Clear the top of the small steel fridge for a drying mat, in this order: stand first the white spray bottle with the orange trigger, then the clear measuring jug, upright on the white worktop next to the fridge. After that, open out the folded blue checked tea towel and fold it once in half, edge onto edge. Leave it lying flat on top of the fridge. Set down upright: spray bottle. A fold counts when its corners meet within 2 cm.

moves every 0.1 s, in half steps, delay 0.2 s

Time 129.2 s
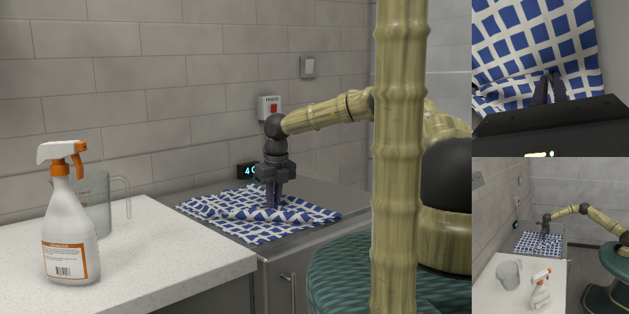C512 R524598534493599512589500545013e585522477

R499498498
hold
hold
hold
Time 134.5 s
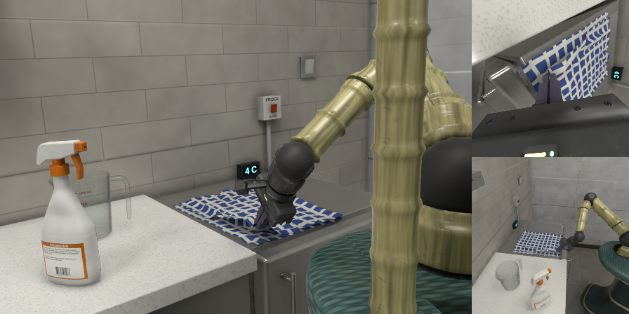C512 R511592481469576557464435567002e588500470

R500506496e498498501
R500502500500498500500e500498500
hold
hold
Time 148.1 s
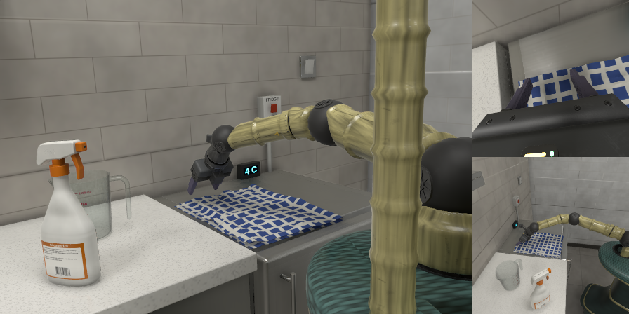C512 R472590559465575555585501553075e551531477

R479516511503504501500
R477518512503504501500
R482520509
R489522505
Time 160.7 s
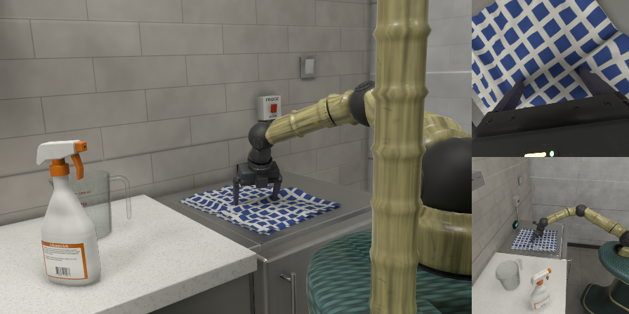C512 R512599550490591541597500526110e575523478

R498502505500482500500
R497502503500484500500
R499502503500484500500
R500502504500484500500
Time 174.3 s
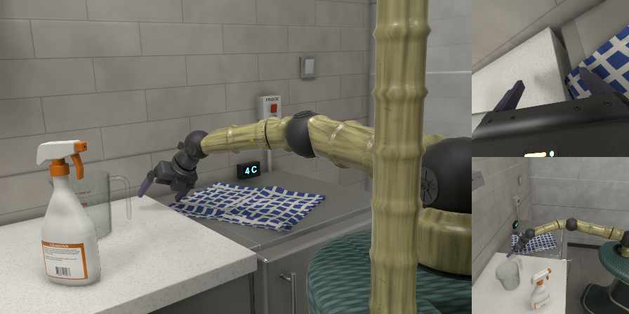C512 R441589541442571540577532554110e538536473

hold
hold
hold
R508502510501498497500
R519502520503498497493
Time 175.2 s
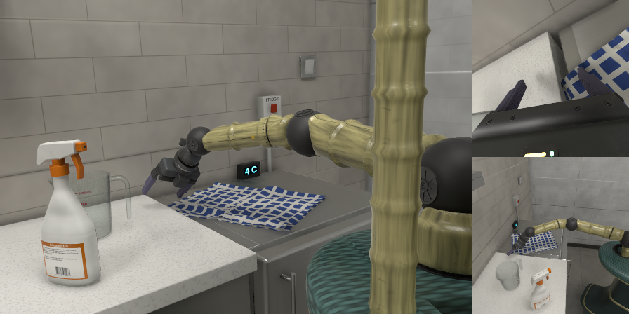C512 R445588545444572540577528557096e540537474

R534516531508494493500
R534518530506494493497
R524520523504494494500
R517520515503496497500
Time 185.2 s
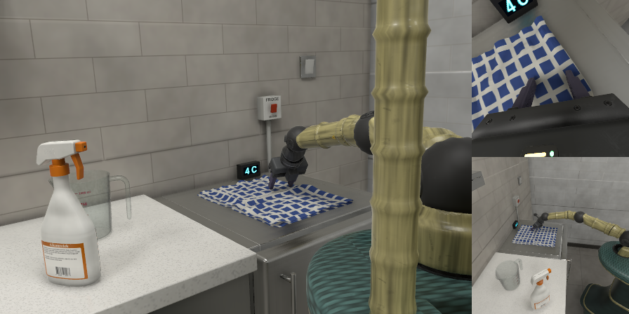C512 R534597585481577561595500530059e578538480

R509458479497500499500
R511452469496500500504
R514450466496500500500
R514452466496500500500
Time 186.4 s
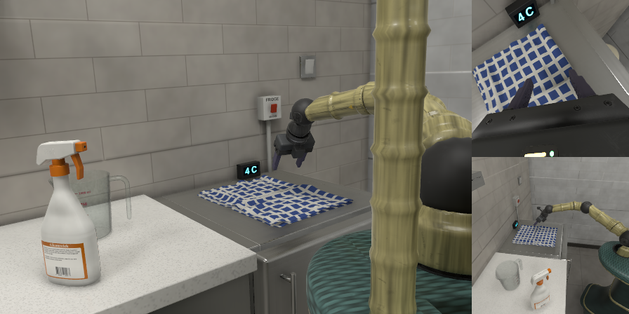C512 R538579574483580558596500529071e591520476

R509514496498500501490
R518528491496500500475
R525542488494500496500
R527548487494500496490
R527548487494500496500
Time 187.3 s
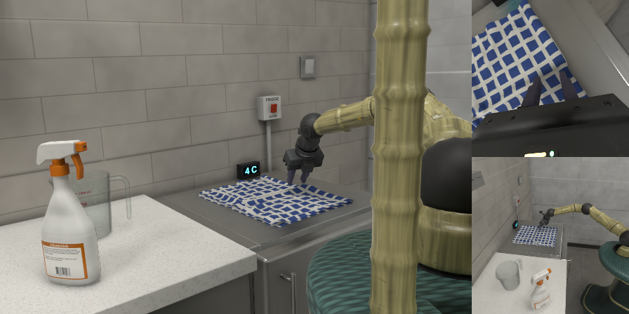C512 R546593571485583553596499529036e596526476

R500520500499500498506
R503510501
R504502500500500500508
R507502501
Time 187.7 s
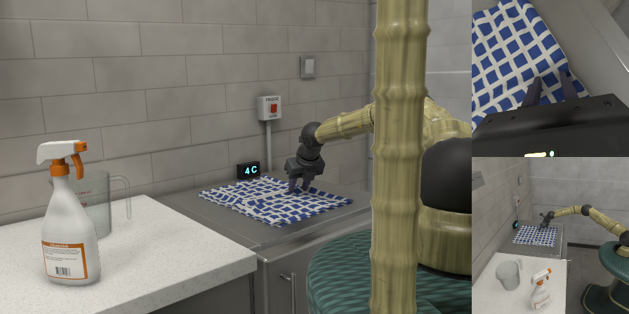C512 R546599571486584553596497529042e595529477

R508502503501500502507
R510502503
R510502503498500501503
R508502503498500501500
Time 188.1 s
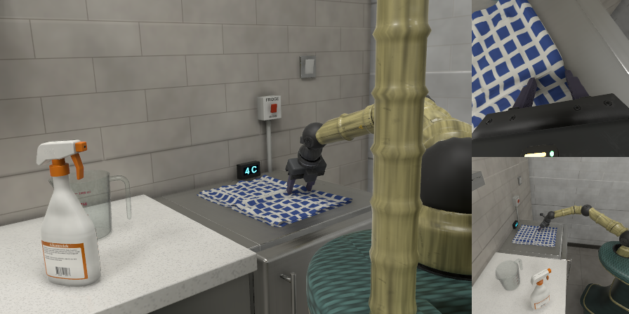C512 R548598571486584553596498529057e596529476

R505502502499500503503
R504502500499500503500
R504500500499500503500
R504492500
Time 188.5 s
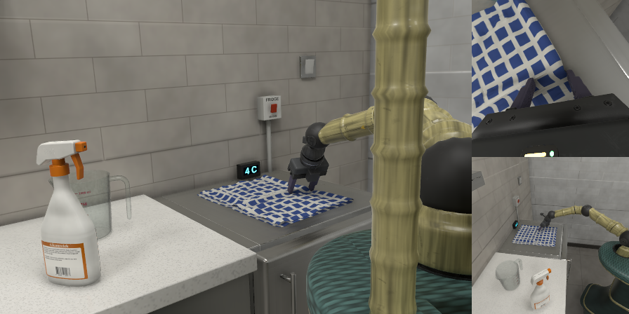C512 R549599572484584552596500529063e597530476

R502482499
R500472496
R502466488500500500505
R507458474497502499500
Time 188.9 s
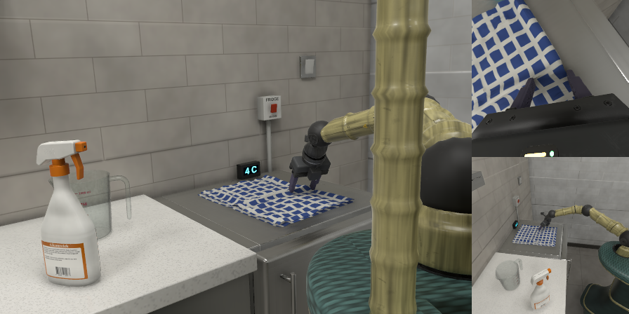C512 R550596571483584552596501529063e599528476

R509452459497502499510
R511450452497502499500
R512450450495502498515
R512450450495502498500
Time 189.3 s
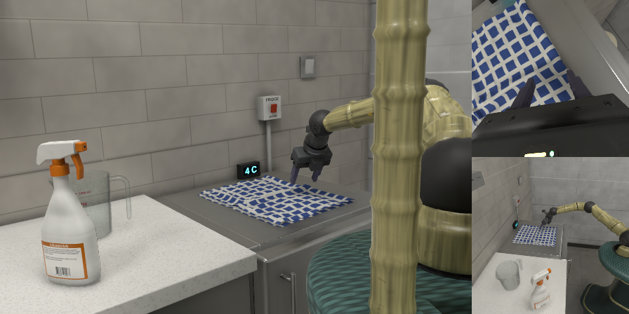C512 R551587565484585551596501528063e604518472

R511452452496502500507
R510462461497502499500
R507474474497502499500
R501488487
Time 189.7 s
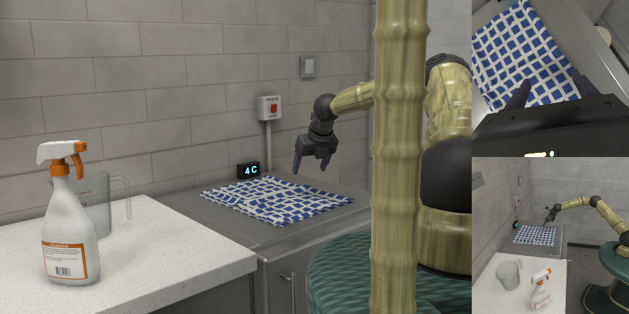C512 R554577555486586549596500527080e610507466

hold
hold
R504490488499500498503
R510476470497500499512
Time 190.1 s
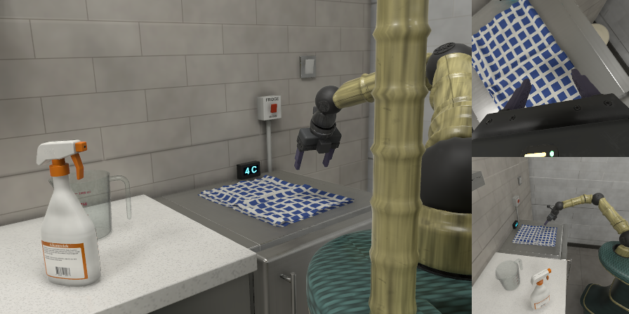C512 R554574552487587548597500526080e610505465

R517458446496502500500
R523446428493504499509
R524438417490502497500e537442446
R524436415490502497509
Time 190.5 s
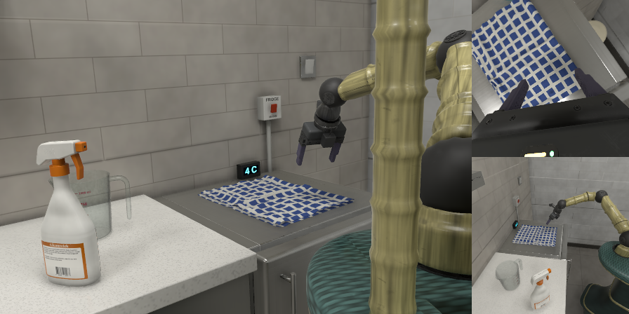C512 R558566541489588546597500524101e615496458

R527438411490502497500
R524442410490502497500
R523444409488504498500
R524448406488504498500
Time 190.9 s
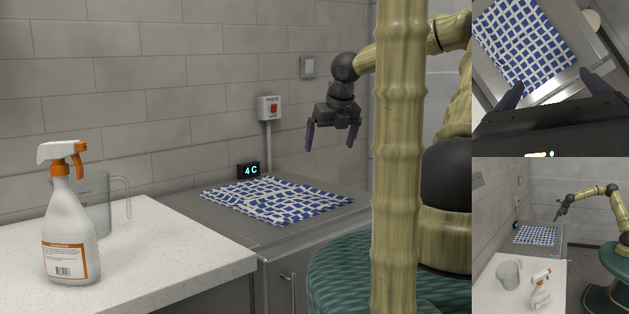C512 R563553522491591540597500523110e622483445

R524452404488504498500
R521456407488504498500
R515468431491502499500
R512478454493500499500
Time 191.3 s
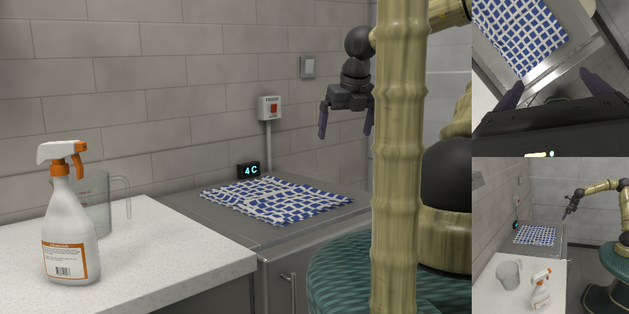C512 R568543502494594533598500519110e627473429

R506490478496500500500
hold
hold
hold
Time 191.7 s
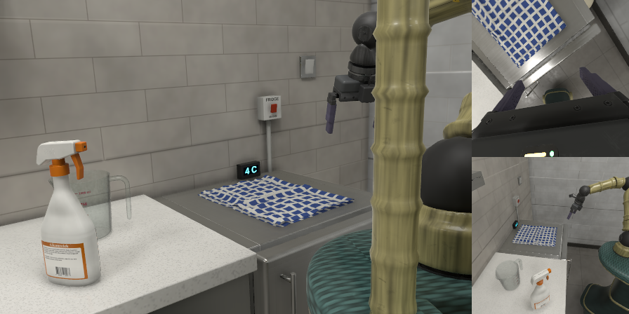C512 R570540496494595531598500519110e628471424

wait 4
R499498498
hold
hold
hold
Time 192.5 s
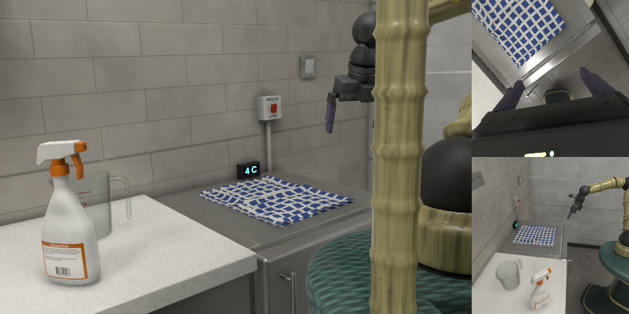C512 R570540496494595530598500519110e628470424

hold
R500500500
hold
hold
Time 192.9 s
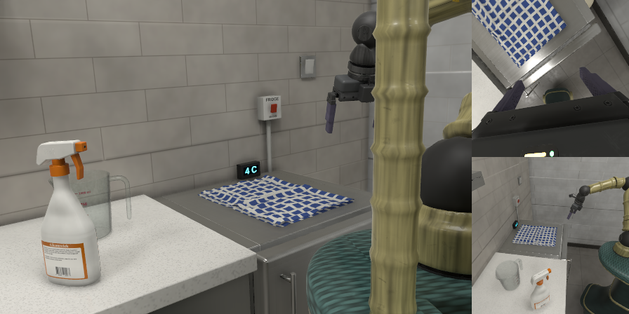C512 R570540496494595530598500519110e628470424

hold
hold
hold
hold
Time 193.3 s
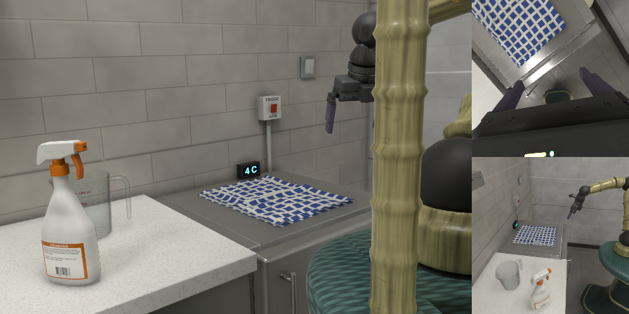C512 R570540496494595530598500519110e628471424

done
